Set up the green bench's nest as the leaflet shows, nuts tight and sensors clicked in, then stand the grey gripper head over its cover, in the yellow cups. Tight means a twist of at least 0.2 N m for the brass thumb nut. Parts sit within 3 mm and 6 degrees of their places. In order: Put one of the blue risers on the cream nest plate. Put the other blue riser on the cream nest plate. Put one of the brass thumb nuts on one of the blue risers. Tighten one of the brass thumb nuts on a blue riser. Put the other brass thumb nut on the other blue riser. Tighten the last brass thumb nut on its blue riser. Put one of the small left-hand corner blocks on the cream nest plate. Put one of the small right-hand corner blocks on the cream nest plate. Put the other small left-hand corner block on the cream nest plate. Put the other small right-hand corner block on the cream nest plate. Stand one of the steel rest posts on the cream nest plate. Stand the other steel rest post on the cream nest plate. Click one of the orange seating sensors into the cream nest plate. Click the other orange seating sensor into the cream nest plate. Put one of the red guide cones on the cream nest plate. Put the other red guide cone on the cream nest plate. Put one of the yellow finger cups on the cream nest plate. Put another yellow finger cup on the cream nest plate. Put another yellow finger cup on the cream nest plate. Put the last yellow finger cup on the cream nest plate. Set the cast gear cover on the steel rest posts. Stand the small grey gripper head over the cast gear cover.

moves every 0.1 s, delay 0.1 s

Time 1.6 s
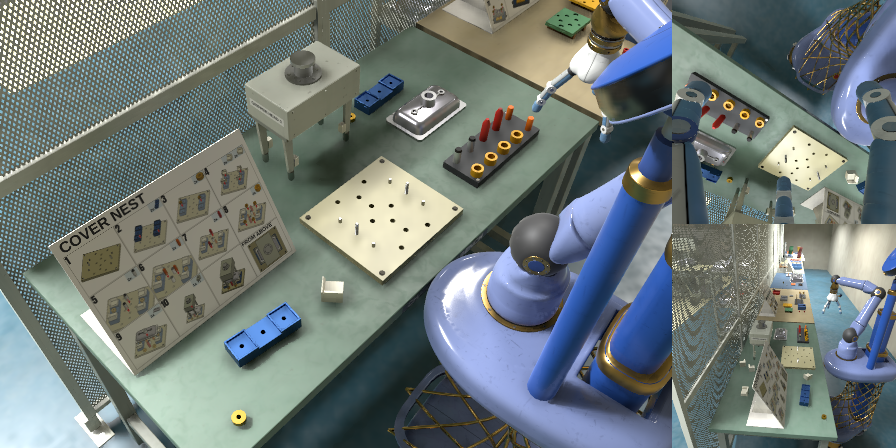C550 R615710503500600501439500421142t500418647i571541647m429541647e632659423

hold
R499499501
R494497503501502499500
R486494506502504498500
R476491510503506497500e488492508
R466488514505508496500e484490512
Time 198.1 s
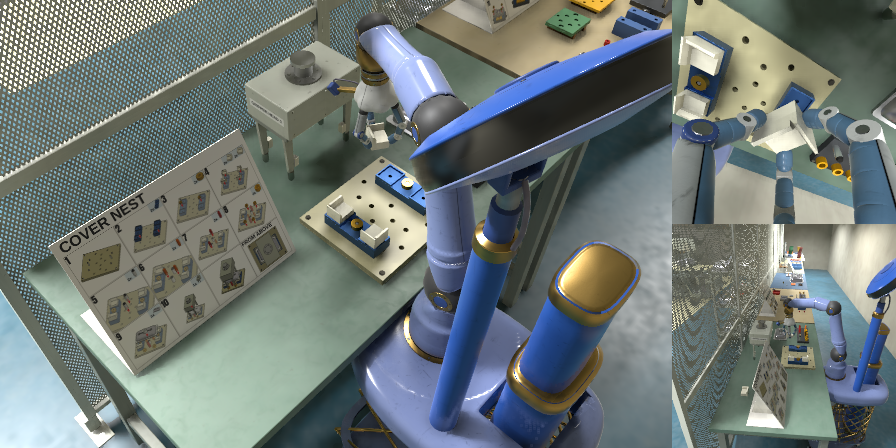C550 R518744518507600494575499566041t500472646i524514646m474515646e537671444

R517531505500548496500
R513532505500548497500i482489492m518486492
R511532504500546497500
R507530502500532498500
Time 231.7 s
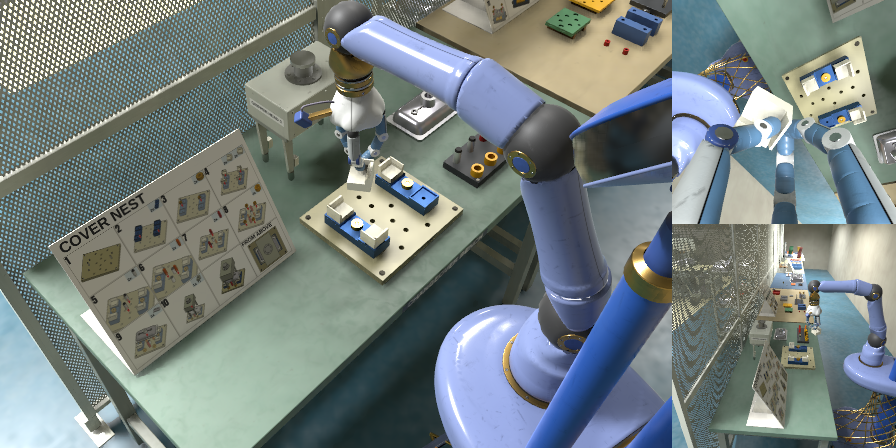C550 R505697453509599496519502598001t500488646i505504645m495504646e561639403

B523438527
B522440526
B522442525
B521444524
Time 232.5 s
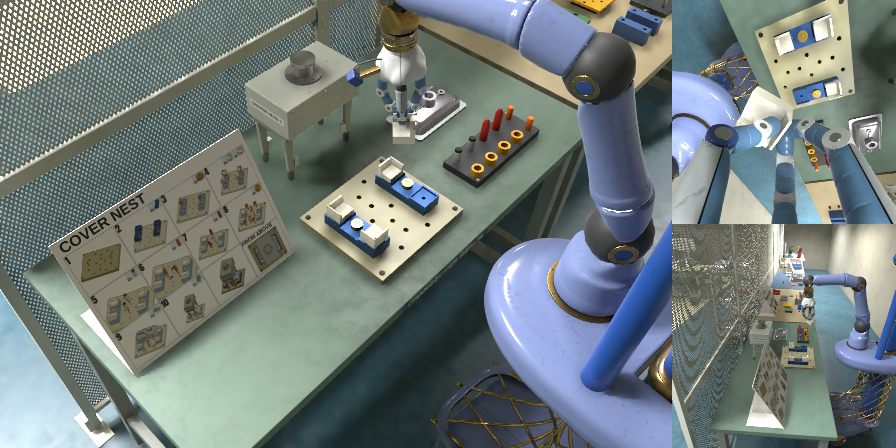C550 R525697482510599498504502600001t500488646i505504645m495504646e587639440

B514462516
B513466515
B511470513
B509475511
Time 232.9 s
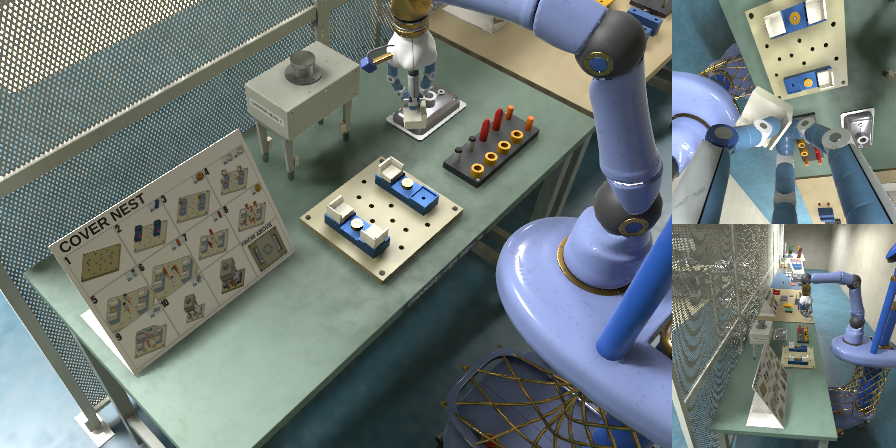C550 R530697494510599498499502600001t500488646i505504645m495504646e594639453

B508479509
B506483507
B504487506
B503491504
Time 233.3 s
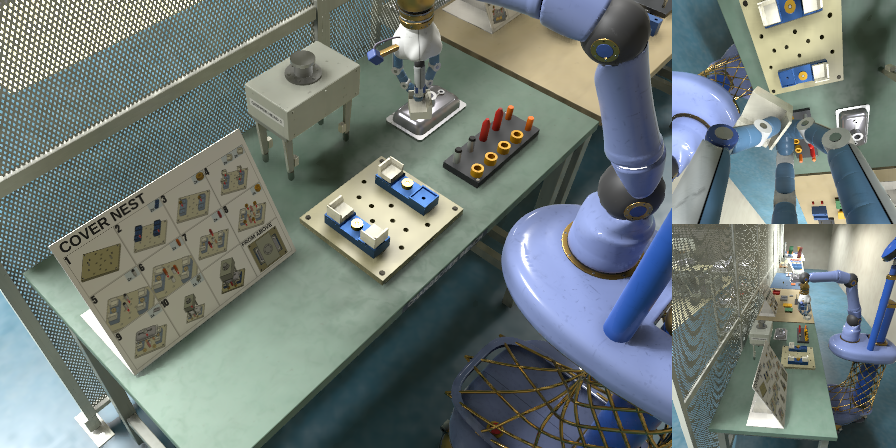C550 R533697500510599498496502600001t500488646i505504645m495504646e598639461

hold
hold
hold
hold
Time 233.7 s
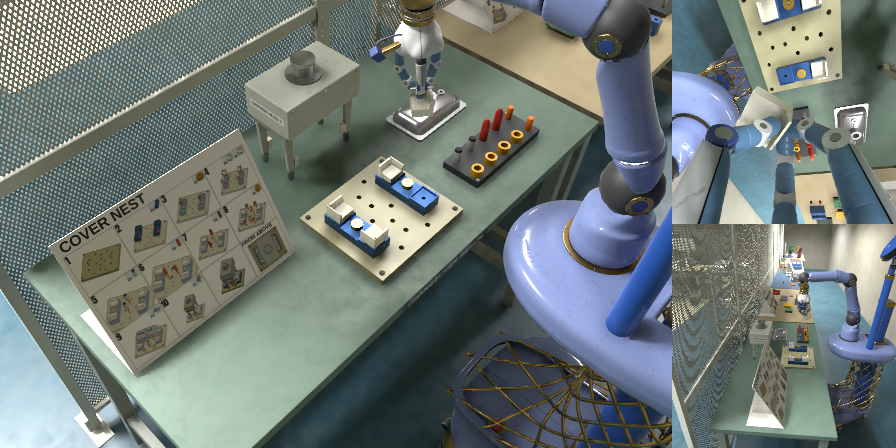C550 R534697501510599499495502600001t500488646i505504645m495504646e599639463

hold
hold
hold
B502500500
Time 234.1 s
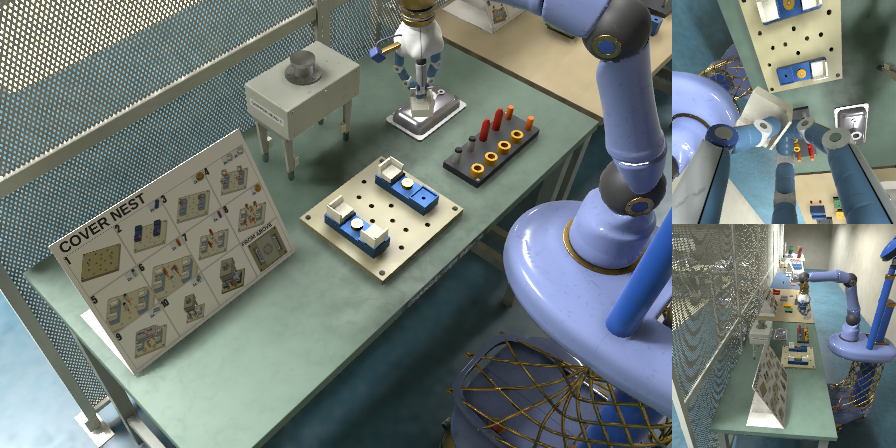C550 R534697501510599499495502600001t500488646i505504645m495504646e599639463

B509500501
B518499501
B523499501
B521499501
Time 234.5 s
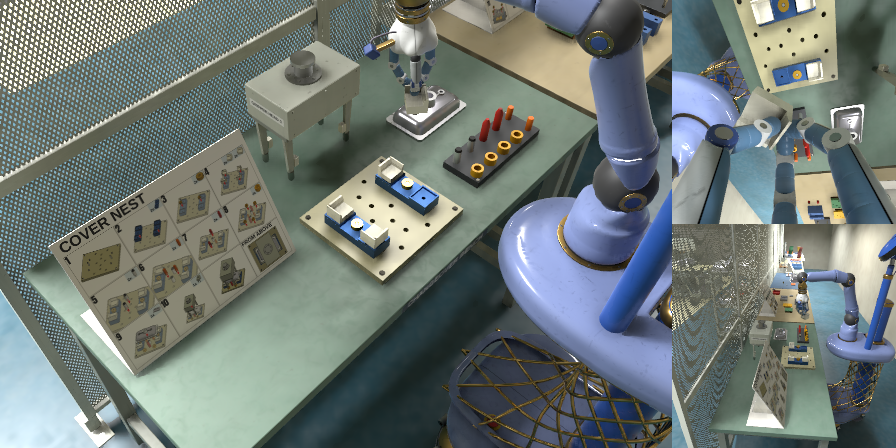C550 R530697504510599499495502600001t500488646i505504645m495504646e596639465

B513500501
hold
hold
hold
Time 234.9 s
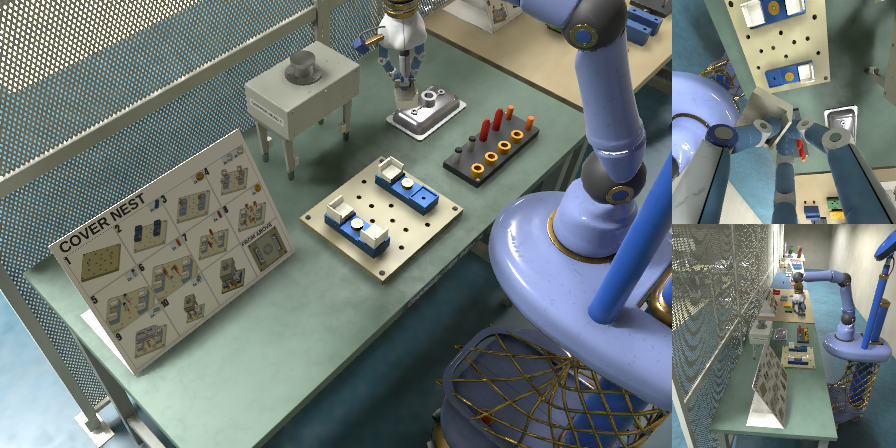C550 R527697507510599499495502600001t500488646i505504645m495504646e592639469

hold
R504512500500502500500
R510525500500505501500
R515539501500511502500
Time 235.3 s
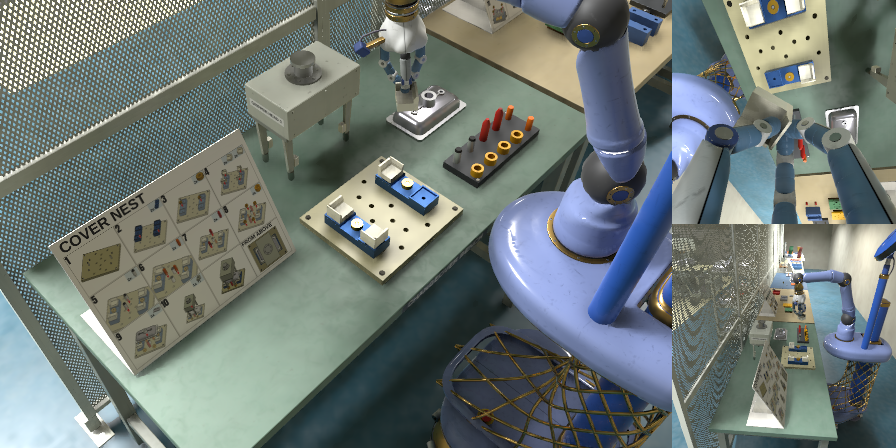C550 R527699507510599499496502600001t500488646i505504645m495504646e593639469

R518548501500516502500
R520554500500521502500
R522557500500526503500
R523559501500528504500
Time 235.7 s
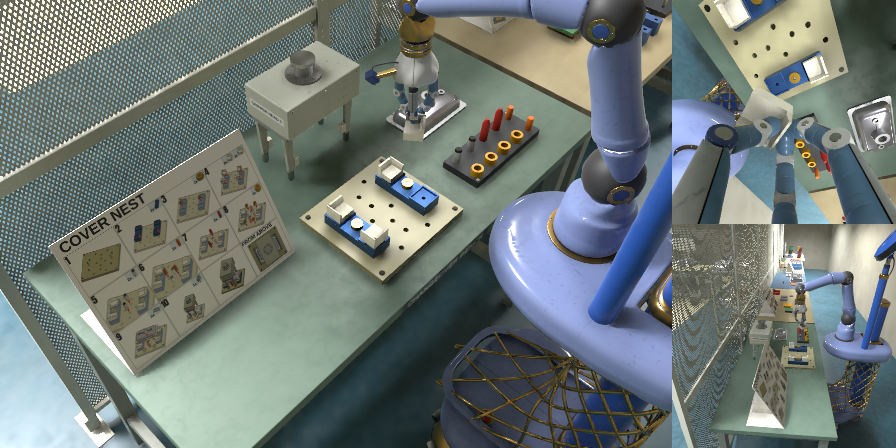C550 R535722508506600496522502597001t500488646i505504645m495504646e598637469

R522558501499528503500
R522558501499526503500
R520556501499522503500
R517550501499517502500
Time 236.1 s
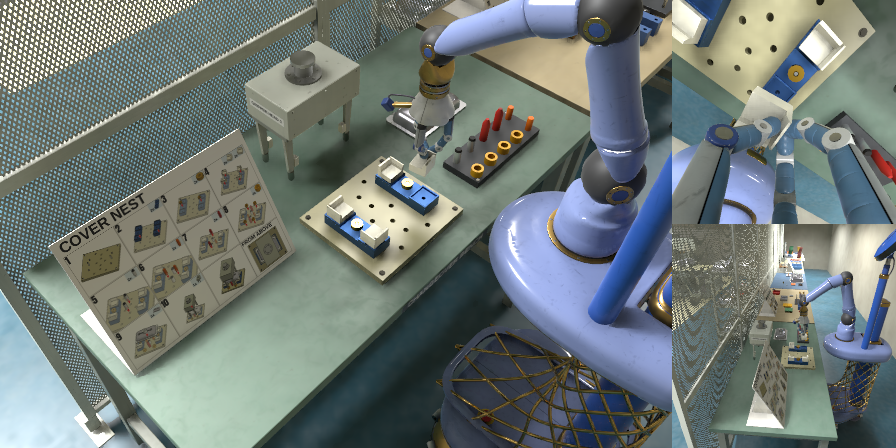C550 R544747508500600493558505582001t500488646i505504645m495504646e597638470

R511542501499511501500
R505528500500505501500
R502514500
R501505499500500500500
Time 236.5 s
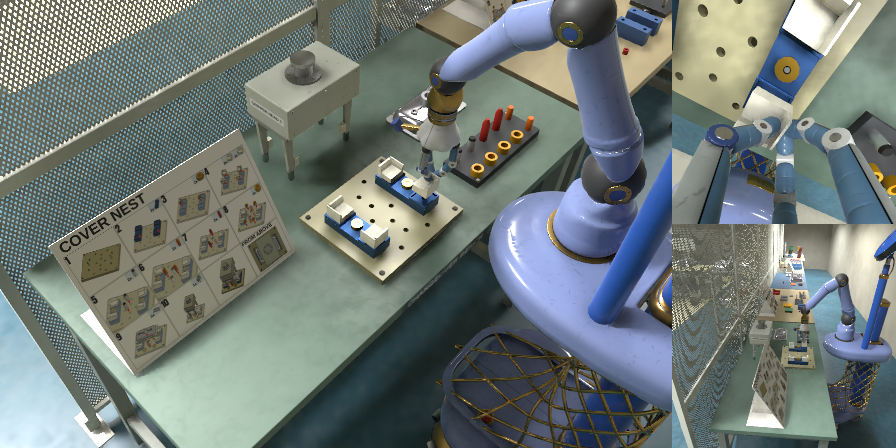C550 R548762509498600492568507573001t500488646i505504645m495504646e590641473

hold
hold
hold
R499503499
R497507498501500500500
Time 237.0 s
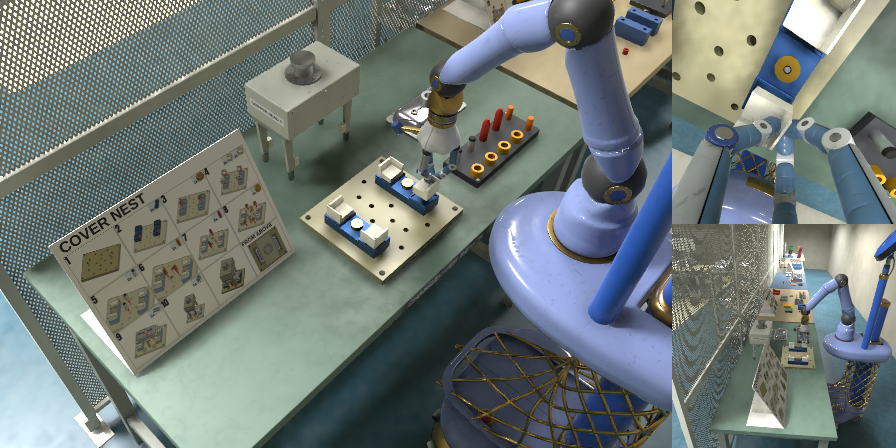C550 R548763508498600492568507573001t500488646i505505645m495504646e589641473

R498508499
R499506499
R500506500
R500506500
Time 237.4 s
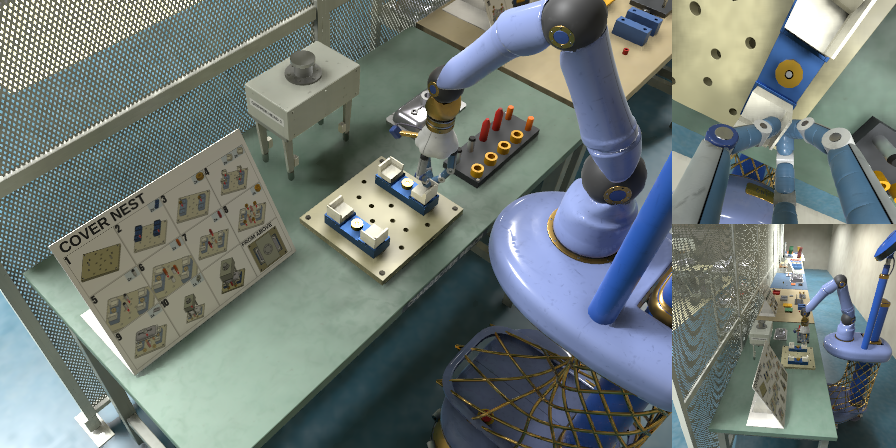C550 R547766508498600493568506573001t500488646i505505645m495504646e586642473

R500506501
hold
hold
R499496501
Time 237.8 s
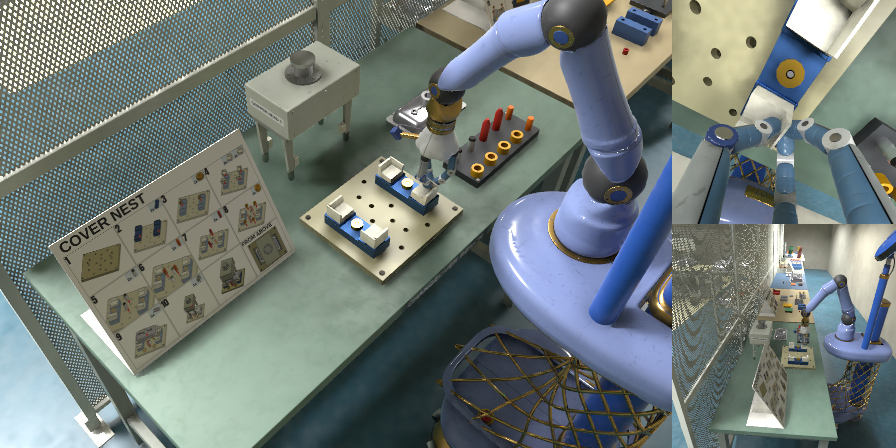C550 R547766508497600493568507573001t500489645i505505645m495505646e586642473

R499488500
R500489500
R501494500
hold
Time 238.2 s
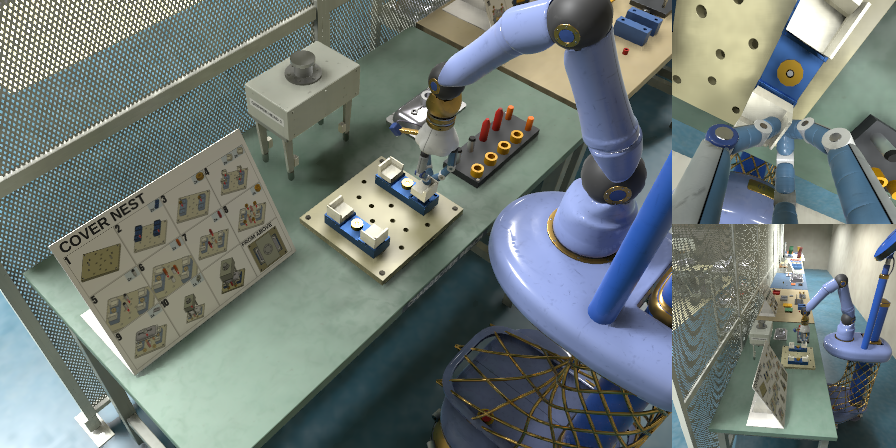C550 R547763508497600493568507573001t500488646i505505645m495505646e588641472

hold
hold
hold
R500500499
hold
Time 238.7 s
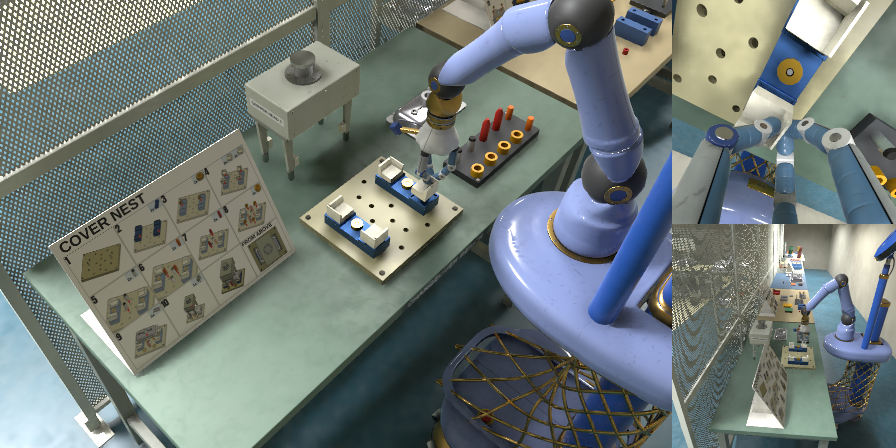C550 R547763508498600493568506573001t500488646i505505645m495505646e589641472

hold
hold
R500503500498500498500
R499506500497500497500
R499507501
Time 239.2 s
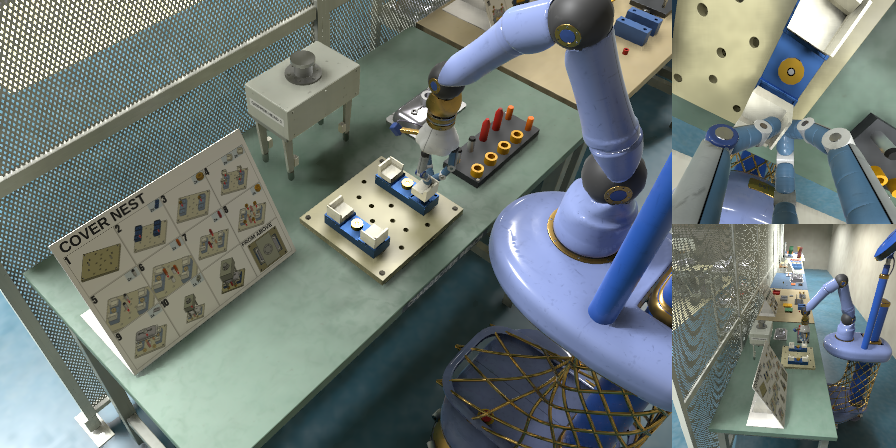C550 R547764507499600492568506573001t500488646i505505645m495505646e588642473

R500506501500500499500
R501506500e492504498
R500507500
hold
